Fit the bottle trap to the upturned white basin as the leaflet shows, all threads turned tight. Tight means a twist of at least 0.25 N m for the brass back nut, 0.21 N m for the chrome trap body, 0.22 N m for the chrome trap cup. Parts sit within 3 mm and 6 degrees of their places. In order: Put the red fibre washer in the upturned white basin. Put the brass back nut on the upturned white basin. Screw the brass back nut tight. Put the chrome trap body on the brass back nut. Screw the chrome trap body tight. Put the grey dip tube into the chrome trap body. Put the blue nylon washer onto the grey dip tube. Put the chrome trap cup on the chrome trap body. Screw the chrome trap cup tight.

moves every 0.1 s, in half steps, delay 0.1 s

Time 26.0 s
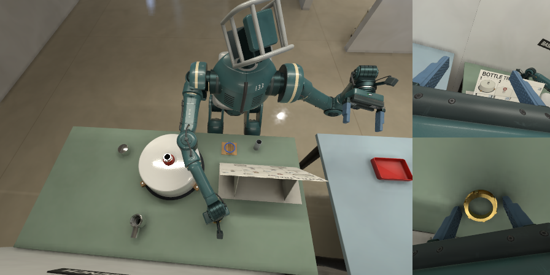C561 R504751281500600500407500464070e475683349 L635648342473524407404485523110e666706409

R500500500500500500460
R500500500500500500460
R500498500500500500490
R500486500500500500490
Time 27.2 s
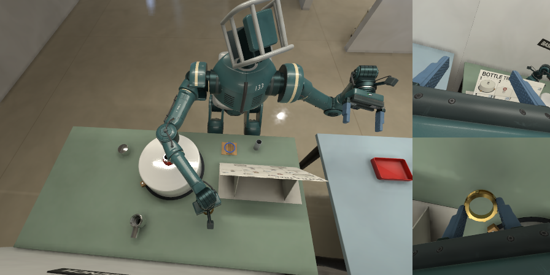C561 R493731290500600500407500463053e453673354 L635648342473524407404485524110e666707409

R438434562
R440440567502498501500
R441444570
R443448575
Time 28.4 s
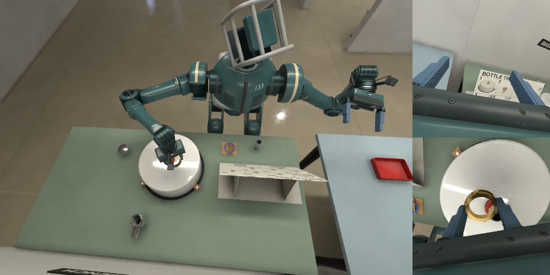C561 R458702339500600499408500460053e413664396 L635648342473524407404485524110e666707409

R478508580
R486506557
R491504535503498499500
R495502515
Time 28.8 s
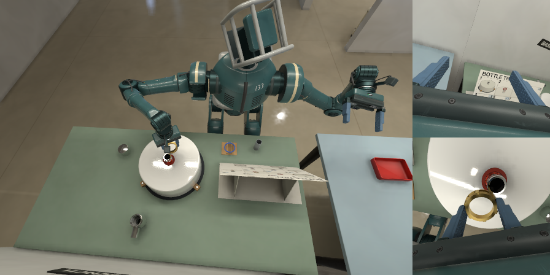C561 R453703355500600499409500459053e408666413 L635648342473524407404485524110e666706409

hold
hold
hold
R495502487
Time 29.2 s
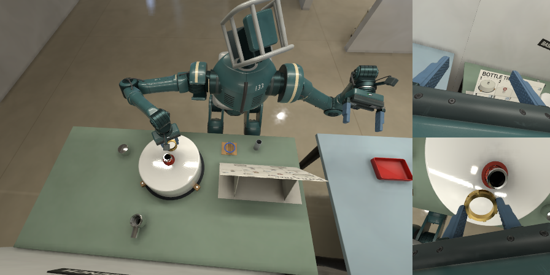C561 R453704357500600500409500458053e408666415 L635648342473524407404485523110e666706409

R486506472
R479512458
R475514454
R478516460
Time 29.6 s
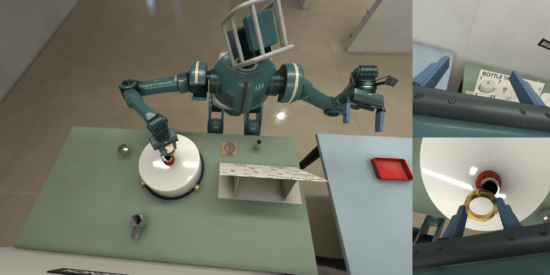C561 R450706351500600501409501458053e408666412 L635648342473524407404485523110e666706409

R485516474
R494518489
R499518497
R500518500e500498504
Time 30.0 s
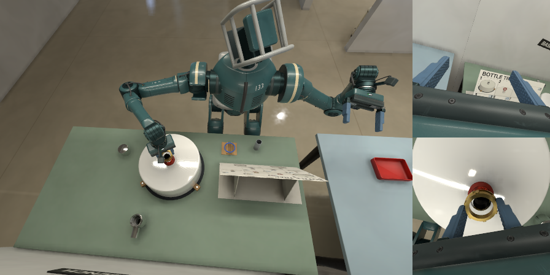C561 R447709346500600500409500458053e409667409 L635648342473524407404485523110e666706409

R500518500e499496506
R500524500
R500530500
R500526500
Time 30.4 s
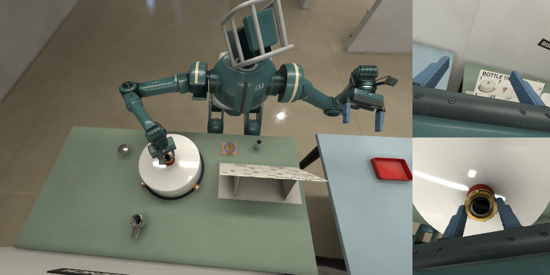C561 R447714346500600500409500458053e408667410 L635648342473524407404485523110e666707409

R500520500
R500514500
R500508500
R500508500
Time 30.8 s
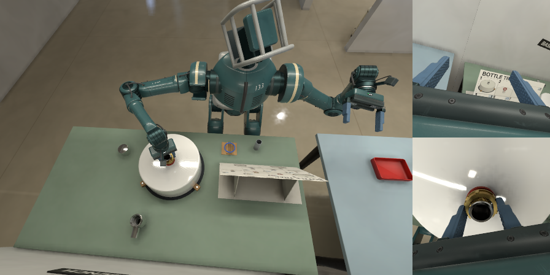C561 R447718346500600500409500458053e408668410 L635648342473524407404485524110e666706409

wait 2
R500504500500516500500
R498502499500534500500
R498502499500562500500
R498500499498586499500
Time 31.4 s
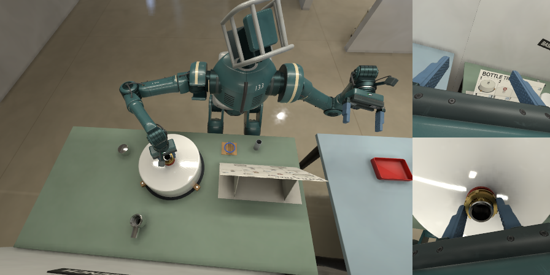C561 R447718346500600500405500469053e408668410 L635648342473524407404485524110e666707409

R498500499499600497500
R500500500501600498500
R500500500501602498500
R498500499499600497500
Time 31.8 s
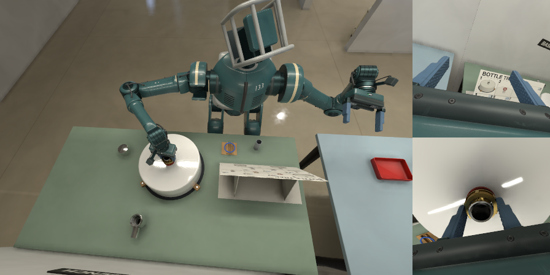C561 R447718346500600500406500533053e408668410 L635648342473524407404485523110e666706409

R498500499499600497500e499494502 Le501500498
R498500499499600497500
R498500499499600497500
R500500500498600499500
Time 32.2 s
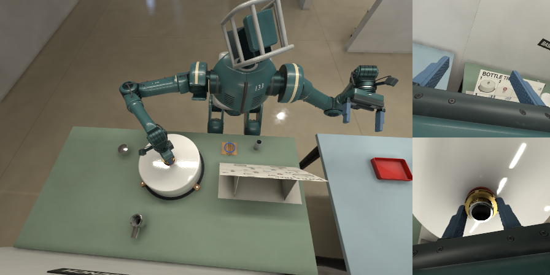C561 R447718346500600500451500587053e408668410 L635648342473524407404485523110e666707408

R500500500500600500500
R498502499501598498500
R498502499499600497500
R498500499498594499500
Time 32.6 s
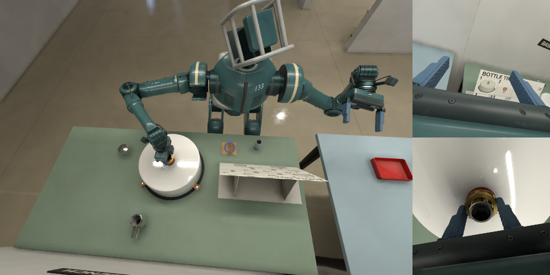C561 R447718346500600500520500598053e408668410 L635648342473524407404485524110e666706408

R498500499500560500500
R498500499500524500500
hold
hold
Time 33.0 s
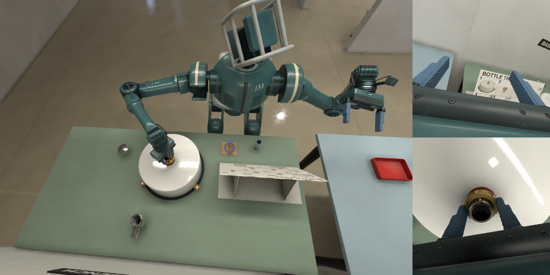C561 R447718346500600500561500580053e408668410 L635648342473524407404485523110e666707408

R498502499500500500518
hold
hold
hold
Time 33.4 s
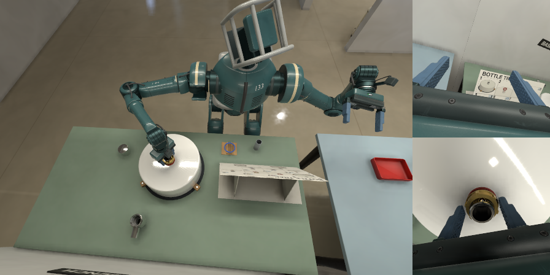C561 R447718346500600500561500579067e408668410 L635648342473524407404485524110e666707408

R502500501500492500500
R502500501500454500500
R500500500499412502500e500494500
R500498500499390502500
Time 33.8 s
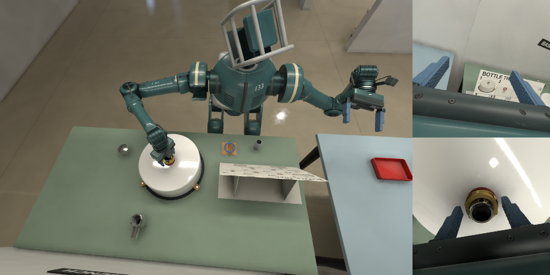C561 R447718346501600500550500586071e408668410 L635648342473524407404485523110e666707408

R500500500499386502500
R500500500501386503500
R500500500501384503500
R500500500500386500500
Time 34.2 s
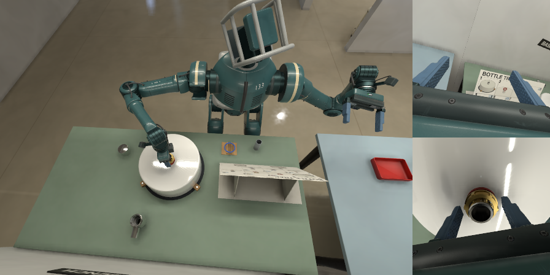C561 R447718346500600500473500596071e408668410 L635648342473524407404485523110e665707409

R500500500500386500500
R498500499499386502500
R500500500499386502500e500494500 Le502500501
R500500500499386502500
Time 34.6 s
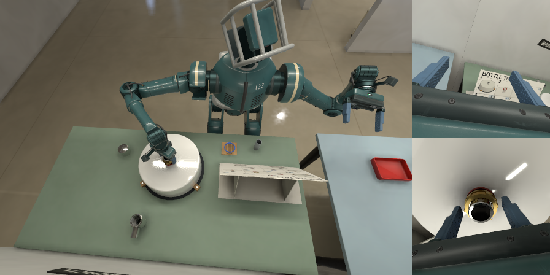C561 R447718346500600500411500545071e408668410 L635648342473524407404485523110e665707409

R500498500499386502500
R500500500502386501500
R500500500502386501500
R500500500500386500500
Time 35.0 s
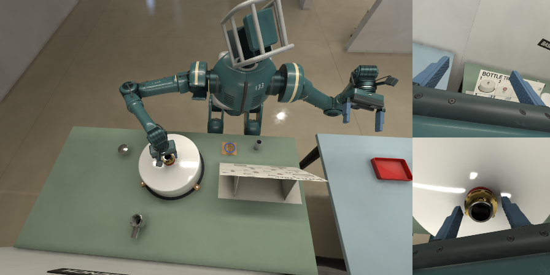C561 R447718346500600500406500466071e408668410 L635648342473524407404485524110e666707409

R500500500499386502500
R500500500499384502500
R500500500499386502500e500494500 Le502500501
R500500500500386500500
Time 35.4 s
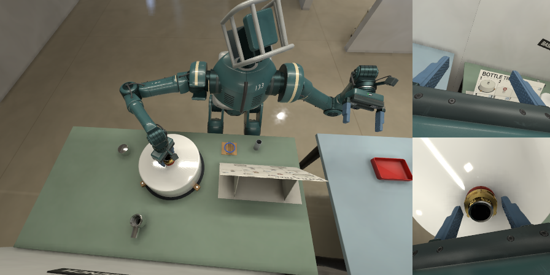C561 R447718346500600500461500408071e408668410 L635648342473524407404485523110e666707409

R500498500500386500500
R500500500501384503500
R500500500501386503500
R500500500499386502500
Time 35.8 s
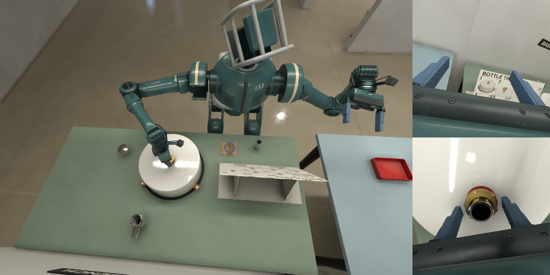C561 R447718346500600500541500409071e408668410 L635648342473524407404485524110e666706409

R500500500500386500500
R500500500500386500500
R500500500501386503500
R500500500499386502500e500494500 Le501500498
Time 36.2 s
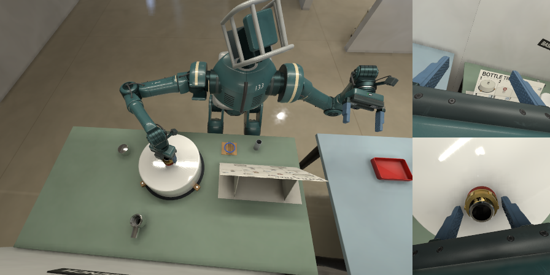C561 R447718346501600500595499468071e408669410 L635648342473524407404485524110e666706409

R500500500499392502500
R500498500500430500500
hold
R500500500
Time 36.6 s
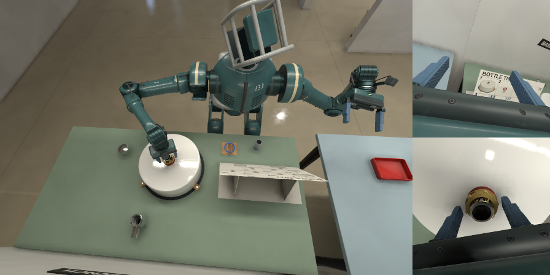C561 R447718346501600499593500537071e408668410 L635648342473524407404485523110e666706408

R500500500499500502460
R500500500499500502460
R500500500500500500460
R498500499500500500460
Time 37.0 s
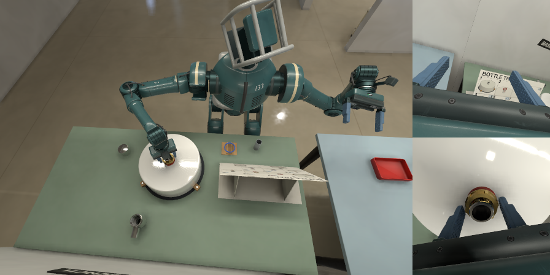C561 R447718346500600499592500539059e408668410 L635648342473524407404485523110e666706408

R498500499500508500490
R498500499501546498490
R498500499501588498490
R498500499501610498500
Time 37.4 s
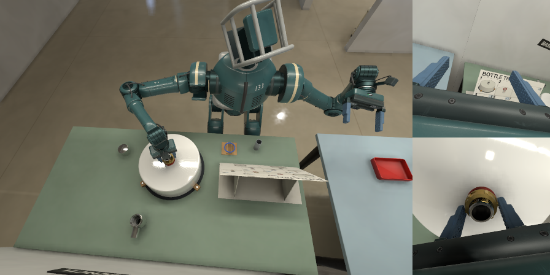C561 R447718346500600500596500527058e408668410 L635648342473524407404485523110e666706409

R498500499499614497500
R498500499499616497500
R498500499499618497500
R498500499499616497500e498494504 Le500502500
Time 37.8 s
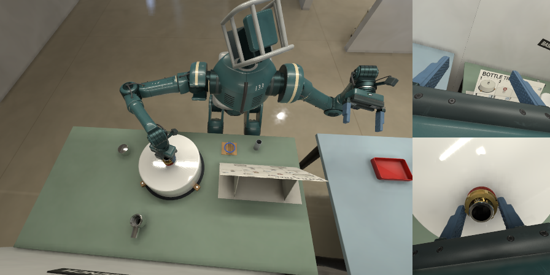C561 R447718346500600500587500450058e408668410 L635648342473524407404485523110e666706409

R498500499499616497500
R498500499499616497500
R498500499498616499500
R498500499498616499500
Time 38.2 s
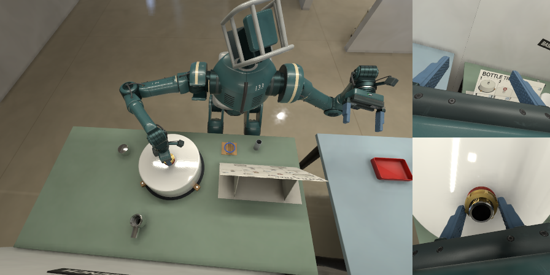C561 R447718346500600501522501403058e408668410 L635648342473524407404485523110e666707408

R498500499498616499500
R498500499498616499500
R498500499497616501500e498496504
R498500499498616499500
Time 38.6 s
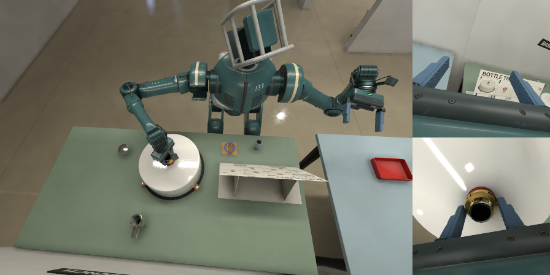C561 R447718346501600500444501417058e408668410 L635648342473524407404485523110e666706408

R498500499500616500500
R498500499500616500500
R498500499500614500500
R498500499500616500500
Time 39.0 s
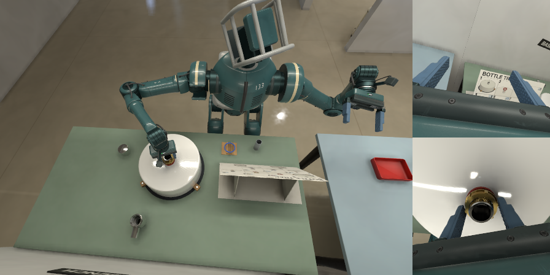C561 R447718346500600500401500485058e408668410 L635648342473524407404485523110e665707409

R498500499500614500500e499494502 Le502500501
R498500499499614497500
R498500499499614497500
R498500499499616497500
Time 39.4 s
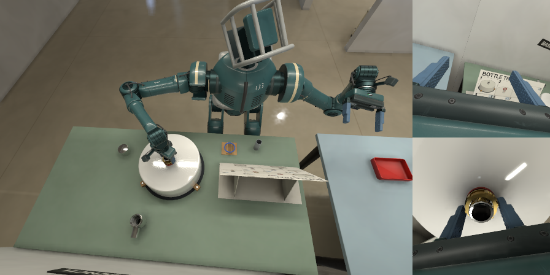C561 R447718346500600500422500563058e408668410 L635648342473524407404485523110e666707409

R500500500498614499500
R500500500498614499500
R498500499498614499500
R498500499498614499500
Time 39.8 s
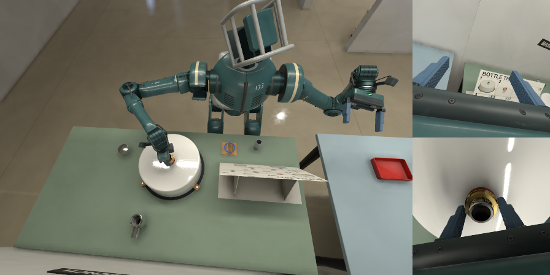C561 R447718346500600500493500600058e408668410 L635648342473524407404485523110e666706409

R498500499498608499500e498494504 Le502500501
R498500499498570499500
hold
hold
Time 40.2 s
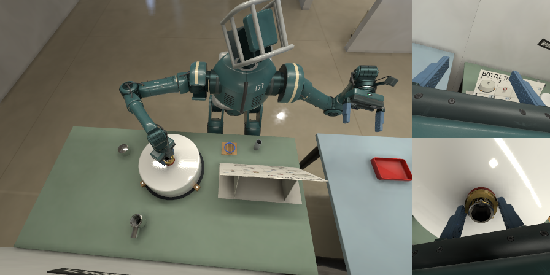C561 R447718346500600500559500581058e408668410 L635648342473524407404485524110e666706409

hold
R498500499500500500512
hold
R500500500
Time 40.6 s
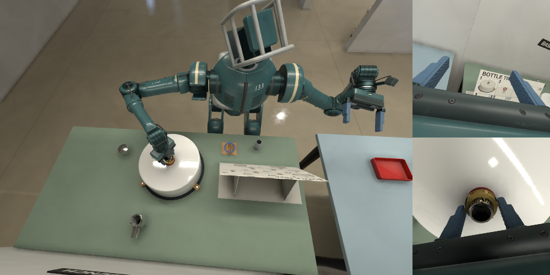C561 R447718346500600500561500579062e408668410 L635648342473524407404485523110e666706409

hold
R502500501499474502500
R500500500499432502500
R500500500500398500500
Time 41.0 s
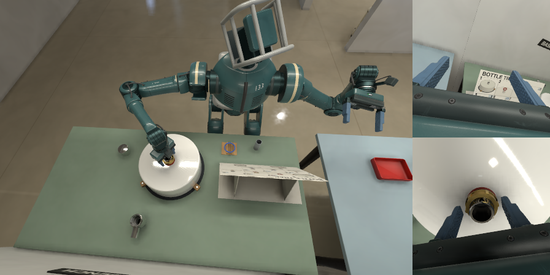C561 R447718346500600500556500583070e408668410 L635648342473524407404485523110e666706409

R500500500500386500500
R500500500499386502500
R500500500499386502500
R500500500499386502500
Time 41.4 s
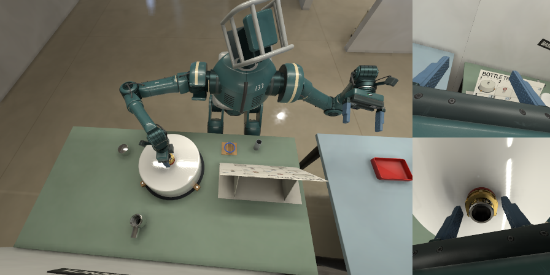C561 R447718346500600500482500598070e408668410 L635648342473524407404485524110e666706409

R500500500499386502500
R500500500501384503500e500494500 Le501500498
R500500500501384503500
R500500500500386500500
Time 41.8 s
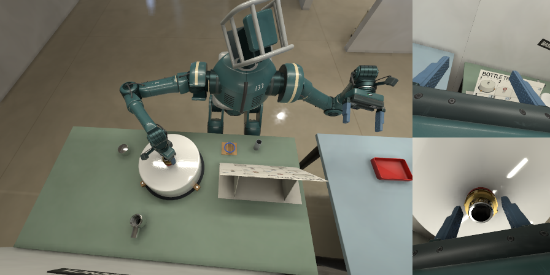C561 R447718346500600500416500554070e408668410 L635648342473524407404485524110e666706409

R499500502500388500500
R500500500500386500500
R500500500499386502500
R500500500499386502500
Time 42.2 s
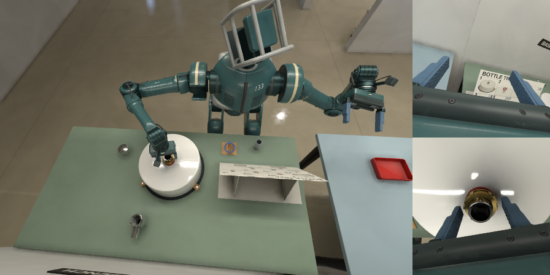C561 R447718346501600500403500475070e408668410 L635648342473524407404485524110e666706409

R500500500501384503500
R500500500501384503500e501496498
R500500500500386500500
R500500500500388500500
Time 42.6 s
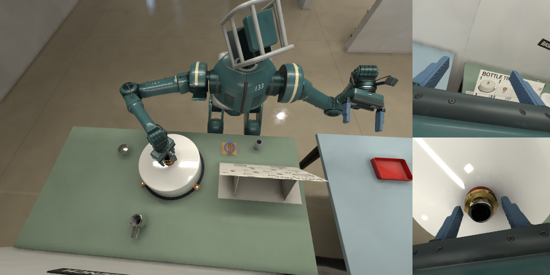C561 R447718346500600500453500412070e408668410 L635648342473524407404485524110e666706409

R500500500499386502500
R500500500499386502500
R500500500501386503500
R498500499501386503500
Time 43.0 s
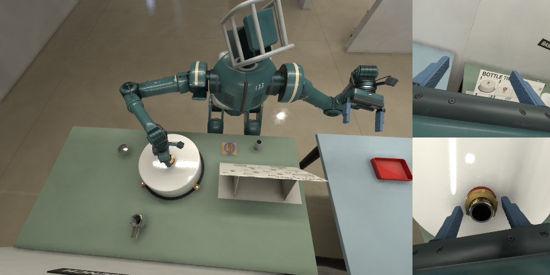C561 R447718346500600499532499405070e408668411 L635648342473524407404485523110e666707409

R500500500500386500500e500494500 Le502500501
R500500500500386500500
R500500500499386502500
R500500500501386503500
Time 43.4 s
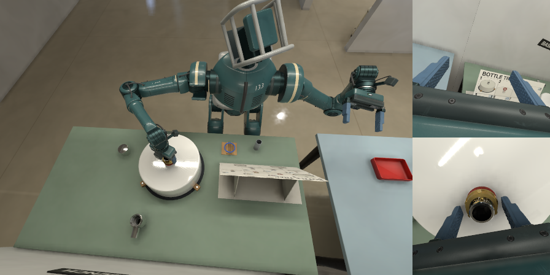C561 R447718346501600499591499459070e408668411 L635648342473524407404485524110e666707409

R500500500501386503500
R500500500500408500500
R500500500500452500500
hold
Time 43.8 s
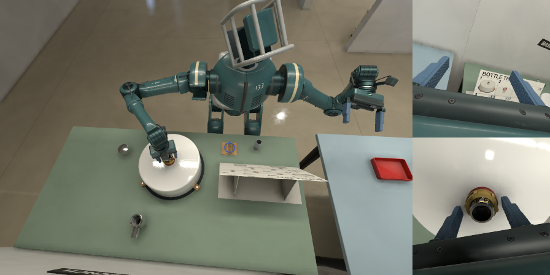C561 R447718346500600500594500533070e408668410 L635648342473524407404485523110e666706409

hold
R500500500500502500460
R500500500500500500460
R500500500500500500460
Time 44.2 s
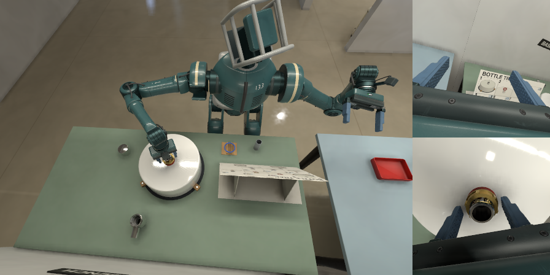C561 R447718346500600500592500539065e408668410 L635648342473524407404485523110e666706409

R500500500500500500460
R498500499500502500490
R498500499500500500490
R498500499500524500490
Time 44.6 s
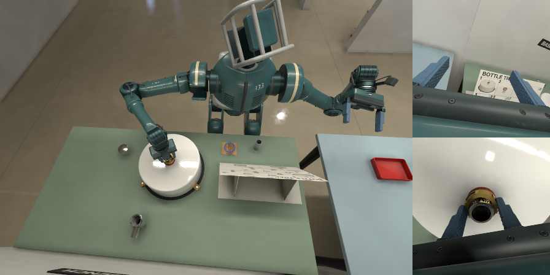C561 R447718346501600500592500539053e408668410 L635648342473524407404485523110e666706409

R498500499500568500500
R498500499500602500500
R498500499500614500500e500494500 Le502500501
R498500499499616497500
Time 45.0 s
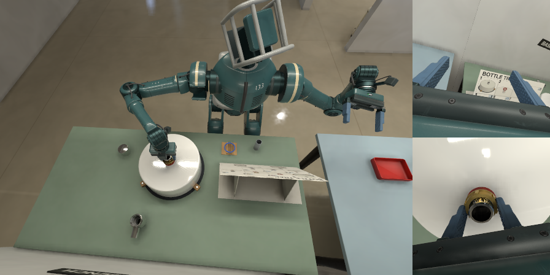C561 R447718346500600500599500489053e408669410 L635648342473524407404485523110e666706409

R498500499499616497500
R498500499499616497500
R498500499499616497500
R498500499498616499500
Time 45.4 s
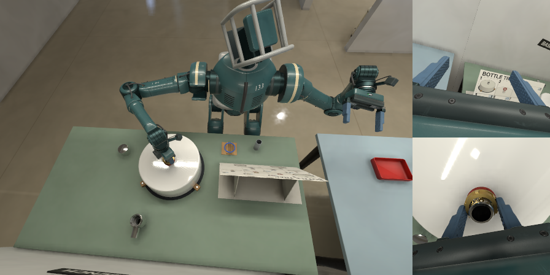C561 R447718346500600500559500420053e408668410 L635648342473524407404485523110e666706409

R498500499498616499500
R498500499498616499500e498494504 Le500502500
R498500499498616499500
R498500499498616499500
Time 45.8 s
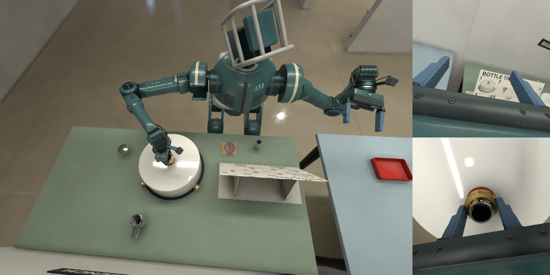C561 R447718346500600500481500402053e408668410 L635648342473524407404485524110e666706409

R498500499498616499500
R498500499498616499500
R498500499498616499500
R498500499500614500500
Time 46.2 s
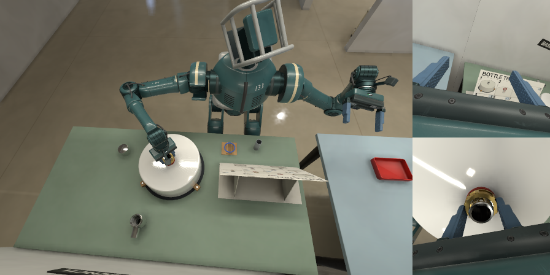C561 R447718346500600500415500447053e408668410 L635648342473524407404485524110e666706409

R497500501500616500500
R498500499501616498500e499494502 Le500502500
R498500499499616497500
R498500499499616497500
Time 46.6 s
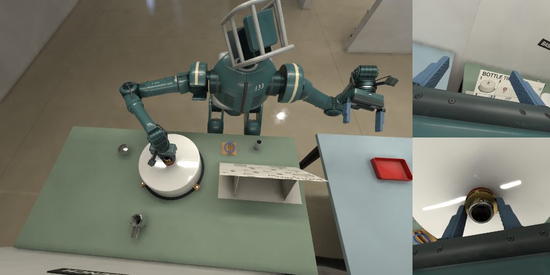C561 R447718346500600500403500526053e408668410 L635648342473524407404485523110e666706409

R498500499499616497500
R500500500499614497500
R500500500499616497500
R500500500498616499500
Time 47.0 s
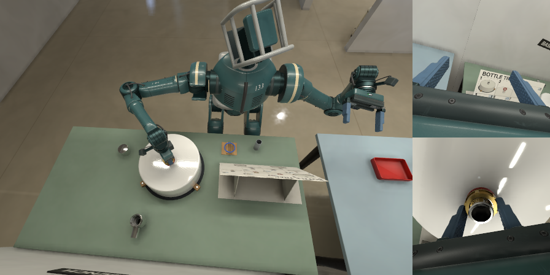C561 R447718346500600500454500589053e408668410 L635648342473524407404485523110e666706409

R500500500498614499500
R498500499498614499500e499496502
R498500499499614497500
R498500499498590499500
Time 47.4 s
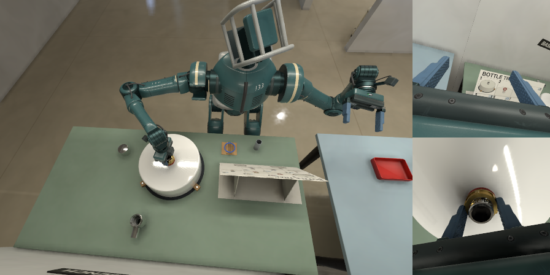C561 R447718346500600500534500594053e408668410 L635648342473524407404485524110e666706409

R498500499498546499500
hold
hold
R498500499499500502517
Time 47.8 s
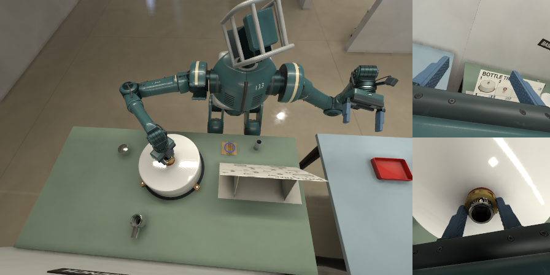C561 R447718346501600500561500580053e408668410 L635648342473524407404485523110e666707409

hold
hold
hold
R502500501500492500500
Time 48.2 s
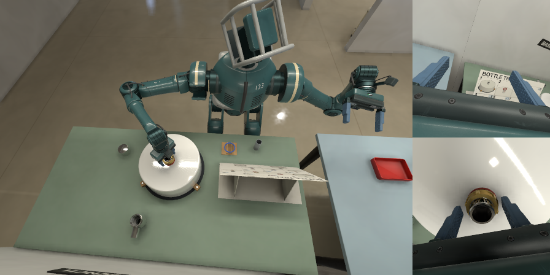C561 R447718346500600499561500579070e408668410 L635648342473524407404485523110e666706409

R500500500500454500500
R500500500502412501500
R500500500502390501500
R500502500499386502500
